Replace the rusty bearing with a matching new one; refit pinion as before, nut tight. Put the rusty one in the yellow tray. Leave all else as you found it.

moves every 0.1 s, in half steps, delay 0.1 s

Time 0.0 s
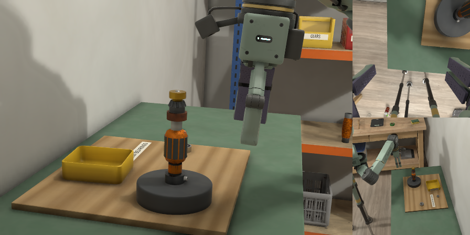C514 R525541403491600497516504599120e590508467

hold
R500494500
R500480500e500482500
R500464500e500464500
R500458500e500456500
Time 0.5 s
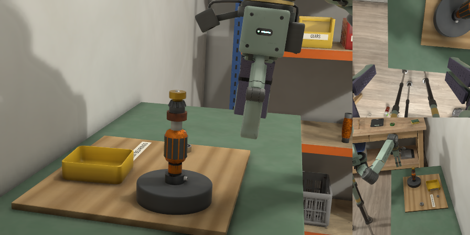C514 R525537403491600497516504599120e590504466

R500462500e501460502
R500476500e501472502
hold
hold
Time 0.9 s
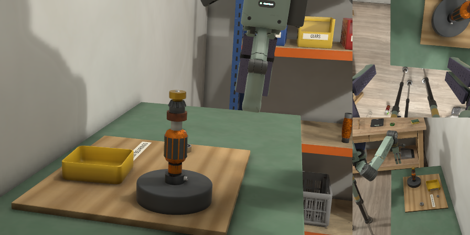C514 R525532403491600497516504599120e590498467

hold
R500498500
hold
B500500497
B500500487
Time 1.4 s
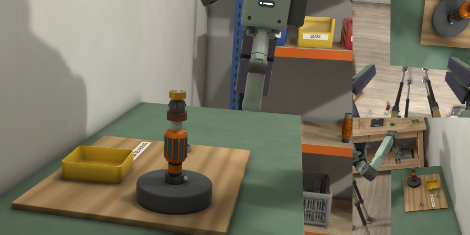C514 R525532404491600497516504599120e591498467

B500500470
B500500454
B500500443
B500500437
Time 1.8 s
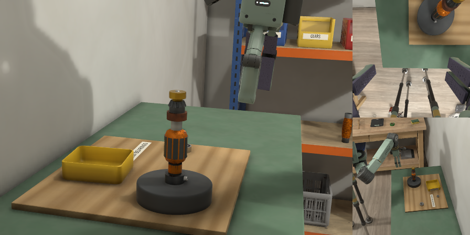C514 R528532421491600499529504596120e601498475

B500500439
B500500445
B500500458
B500500473
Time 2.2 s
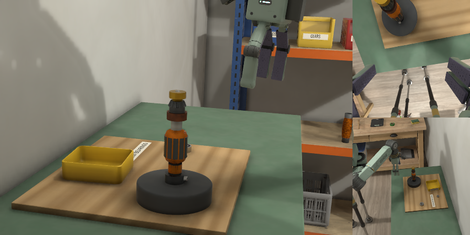C514 R535532443491600500544504590120e616498484

B500500489
hold
hold
hold
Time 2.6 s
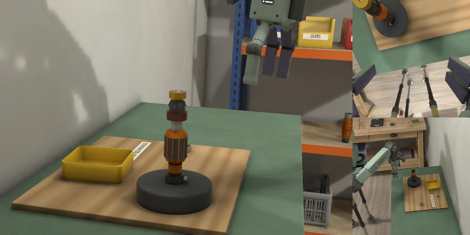C514 R536532445491600500546504589120e618498485

hold
R496492499500508500460
R489480498498518499460
R473466495497528497460e463484497
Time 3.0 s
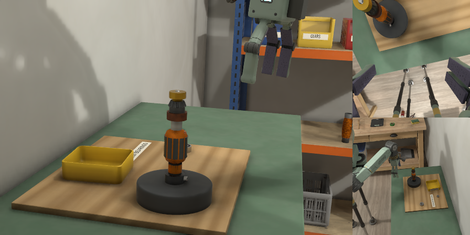C514 R535529445491600500551504586116e617495484

R456456493497534497460e439484497
R436456492498536496460e415484495
R420462489498538496460e405474484
R407478486498538496460
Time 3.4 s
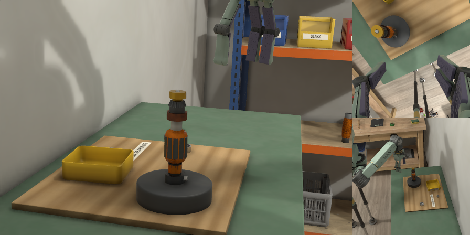C514 R522520443494600500572504569083e600491482

R405492487498538496460
R420502489500536494466e419492478
R436510492501536496500e430510487
R461518496500530497500
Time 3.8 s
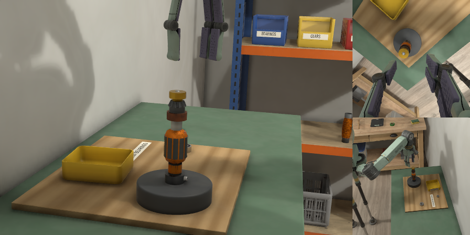C514 R504520440499600500589501546046e582488477

R486518498498524499500
R497512500500512500500
hold
hold
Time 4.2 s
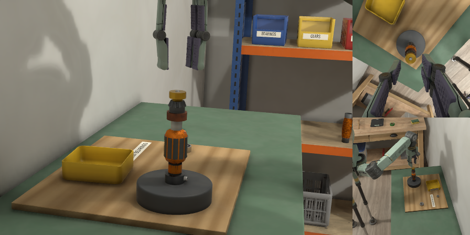C514 R502523440500600500593500536040e581488476

hold
R501510498
R500524497
R498540499
R498550499
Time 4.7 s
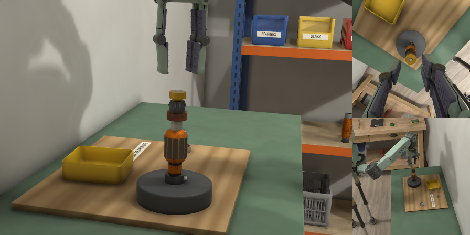C514 R502526440500600500593500536039e581490477

R501544498
R500528500
R500512500
hold
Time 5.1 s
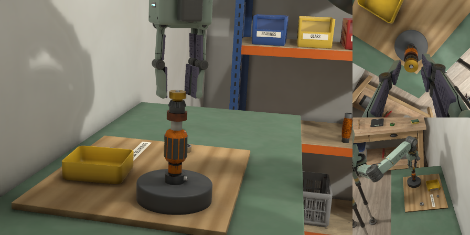C514 R502534440500600500593500536039e581493479

hold
hold
R500500500500502500472
hold
R500500500500500500500
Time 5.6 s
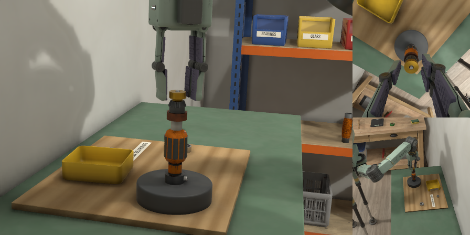C514 R502534440500600500593500536035e581493479

hold
hold
hold
hold
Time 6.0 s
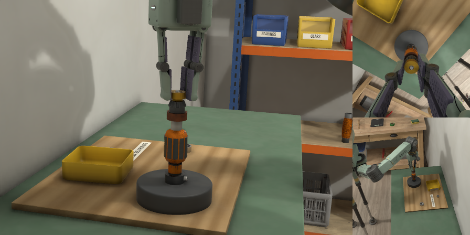C514 R502534440500600500593500536024e581493479

hold
hold
hold
R500500500500484500500
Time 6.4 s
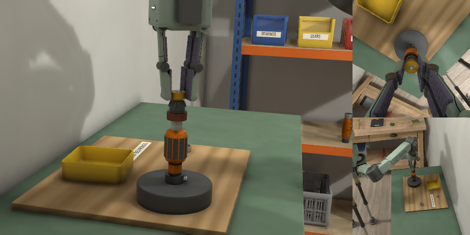C514 R502534440500600500593500536024e581493479

R500500500500456500500
R500500500500426500500
R500500500500402500500
R500500500500392500500
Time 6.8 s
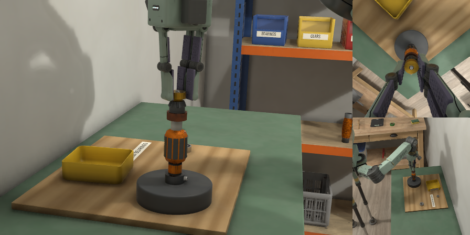C514 R502534439500600500579500562024e580496480

R502500501500390500500e489524506
R502500501499388502500e492516503
R502500501500388500500e502502501
R500500500500386500500e500498500
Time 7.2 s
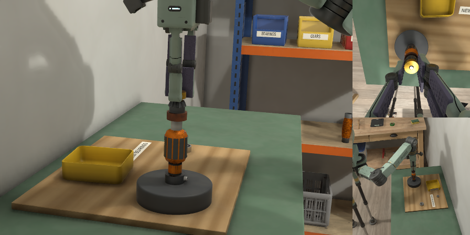C514 R502534439500600500509500600024e577502482

R500500500499390502500e506492500
R499500502499388502500e502502501
R500500503500390500500e500502500
R499500502500388500500e497506500
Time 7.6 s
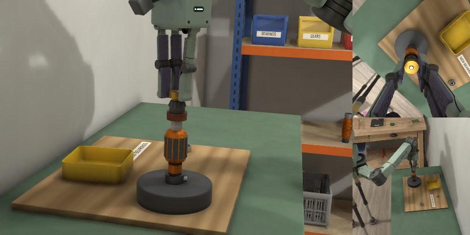C514 R502534439500600500425500566024e577501482

R499500502500388500500e501496498
R499500502500386500500e499504502
R499500502500390500500e500498500
R499500502500390500500e497502500
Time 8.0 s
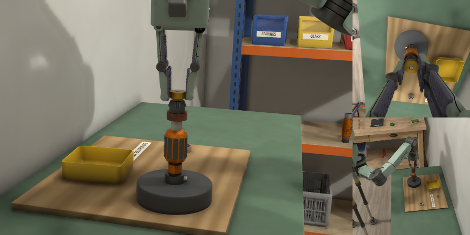C514 R502534439500600500401500488024e577501482

R499500502500388500500e501496498
R499500502500390500500e497504500
R499500502500388500500e500500500
R499500502500388500500e497502500
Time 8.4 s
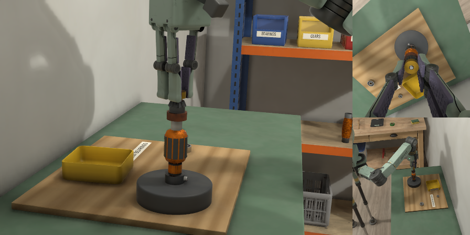C514 R502534440500600500443500418024e577502482

R500500500500390500500e501496498
R500500500500398500500
R500500500500416500500e492516503
R500500500500440500500
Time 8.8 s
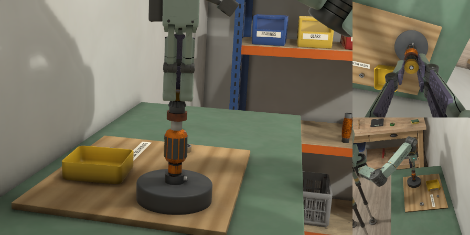C514 R502534440500600500516500401024e576503482

R500500500500472500500
hold
hold
R500500500500500500511
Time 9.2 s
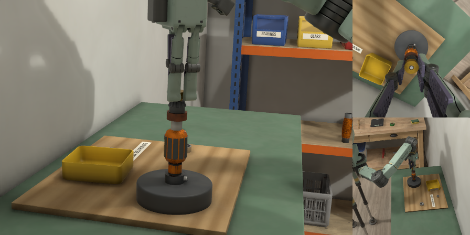C514 R502534440500600500535500406024e576504482

hold
hold
hold
R500500500500504500500
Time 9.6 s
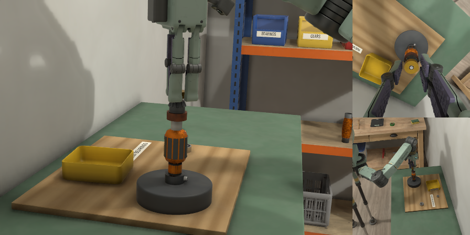C514 R502534440500600500535500406035e576504482

R500500500500524500500
R500500500500548500500
R500500500500576500500
R500498500500600500500
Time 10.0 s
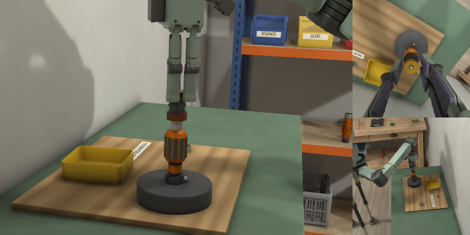C514 R502534440500600500510500400035e577501482

R500498500500608500500e522456487
R500500500500612500500
R500500500500610500500e515474492
R500500500499610502500e507488498
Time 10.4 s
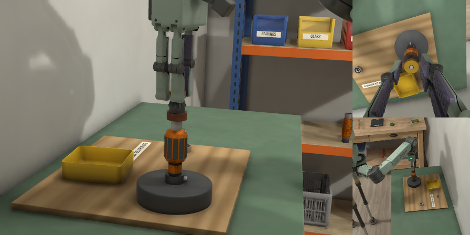C514 R502534439500600500434500425035e581493479

R500500500500610500500e500502503
R500500500500610500500
R500500500500610500500e501498498
R500500500500612500500e500502500
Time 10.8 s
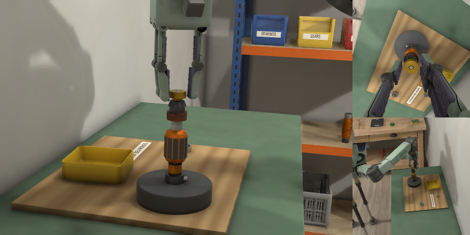C514 R502534440500600500400500497035e581492479

R500500500500612500500e499506502
R500500500500610500500e499504502
R500500500500612500500e500500500
R500500500500612500500e499504502
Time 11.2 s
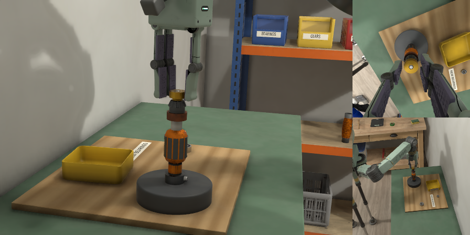C514 R502534440500600500431500572035e581492479

R500500500500612500500e499502502
R500500500500610500500e499502502
R500500500500612500500e503492497
R500500500500608500500e503494497
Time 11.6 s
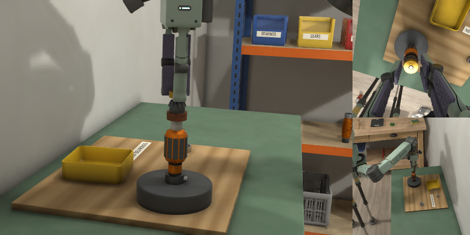C514 R502534440500600500508500600035e581492479

R500500500500610500500e499504502
R500500500500614500500e500500500
R500500500500610500500e499502502
R500500500500610500500e500500500
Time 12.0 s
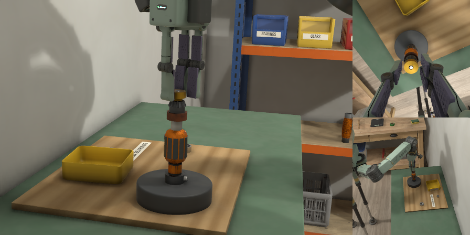C514 R502534440500600500572500569035e581492479

R500500500500610500500e498500499
R500500500500612500500e497504500
R500500500500612500500e500500500
R500500500498606499500
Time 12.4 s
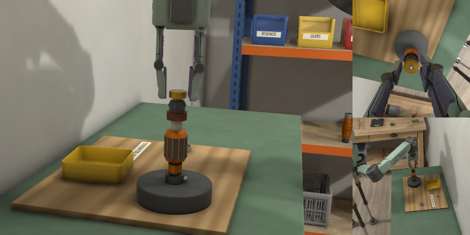C514 R502534440500600500600500493035e581493479

R500500500498586499500
R500498500500562500500
R500500500500536500500
hold
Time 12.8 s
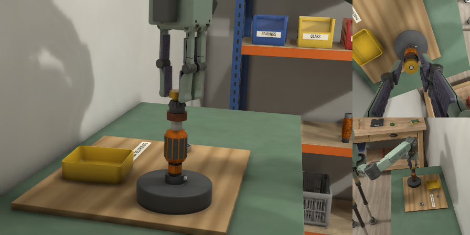C514 R502534440500600500573500432035e584487477

hold
hold
R500500500500500500484
hold
hold
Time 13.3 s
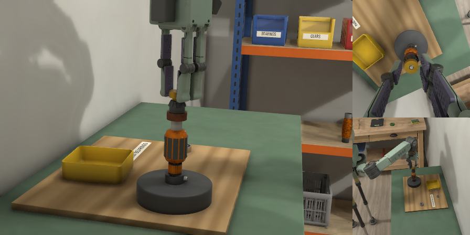C514 R502534440500600500571500430033e584487477

hold
hold
hold
hold
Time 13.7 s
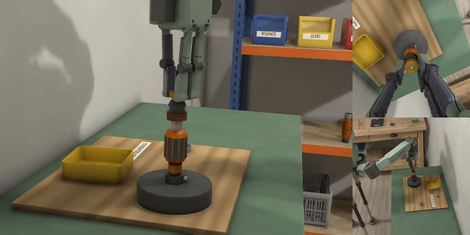C514 R502534440500600500571500430024e584487477

hold
R500500500500486500500
R500500500500464500500
R500500500500438500500e485530514
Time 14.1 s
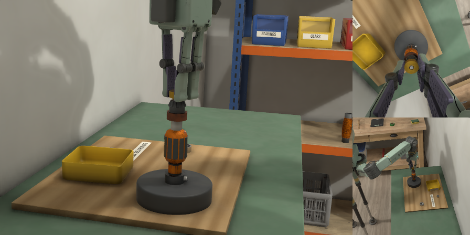C514 R502534440500600500577500436024e583488477

R500500500500412500500
R500500500500396500500
R500500500500390500500
R500500500500390500500
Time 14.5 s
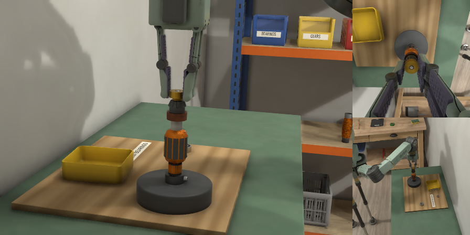C514 R502534440500600500600500498024e579497480

R500500500499388502500
R500500500499390502500e496516505
R502500501500388500500e500502500
R502500501499388502500e503498500
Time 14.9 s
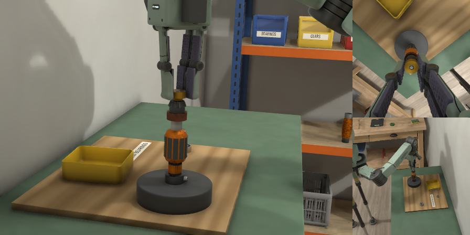C514 R502534439500600500569500573024e577501481

R502500501499390502500e502502501
R502500501499388502500e502502501
R502500501500388500500e504492498
R502500501500390500500e502500501
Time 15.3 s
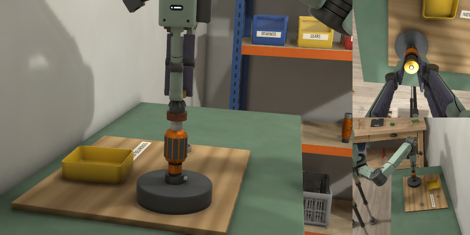C514 R502534439500600500493500600024e577501481

R500500503500390500500e503498500
R499500502500388500500e499504502
R499500502499390502500e503498500
R499500502499390502500e499504502
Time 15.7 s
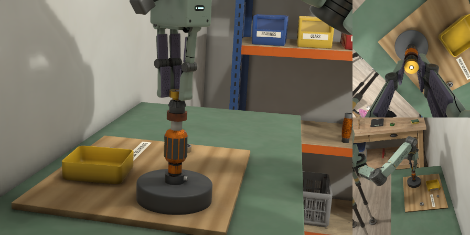C514 R502534439500600500421500561024e577501481

R499500502500390500500e500500500
R499500502500390500500e500500500
R499500502500392500500e503498500
R499500502500390500500e499504502
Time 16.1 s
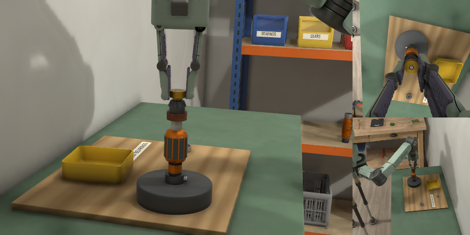C514 R502534439500600500400500494024e577501482

R499500502499388502500e502500501
R499500502499390502500e500500500
R499500502500390500500e504494498
R500500500500390500500e497506500
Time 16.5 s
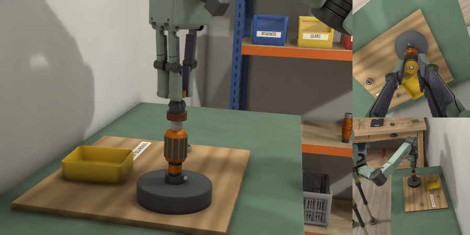C514 R502534440500600500445500416024e577501481

R500500500499388502500e495512503
R500500500499400502500e499502502
R500500500499422502500
R500500500500450500500
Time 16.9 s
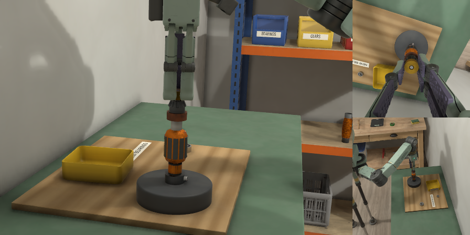C514 R502534440500600500518500402024e576503482

R500500500500478500500
hold
hold
R500500500500500500511
